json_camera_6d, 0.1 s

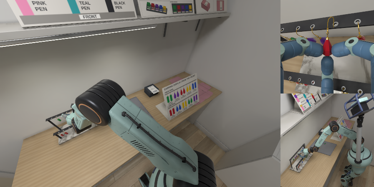R -497 161 676, -73 -2 69, 64 34 69, 12, tips 0 -15 132, 13 8 132, -11 6 131. Base. Camera 739, 0 -72 -70
{"arm": {"position": [-0.497, 0.161, 0.676], "rotation": [0.252, -0.939, 0.234, 0.638, 0.343, 0.689], "gripper": 0.012, "thumb": [0.000, -0.015, 0.132], "index": [0.013, 0.008, 0.132], "middle": [-0.011, 0.006, 0.131]}, "base": [0.000, 0.000, 0.000]}

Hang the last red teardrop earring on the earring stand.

{"arm": {"position": [-0.497, 0.161, 0.676], "rotation": [0.251, -0.940, 0.233, 0.638, 0.342, 0.690], "gripper": 0.009, "thumb": [0.000, -0.014, 0.131], "index": [0.012, 0.005, 0.131], "middle": [-0.011, 0.006, 0.131]}, "base": [0.000, 0.000, 0.000]}
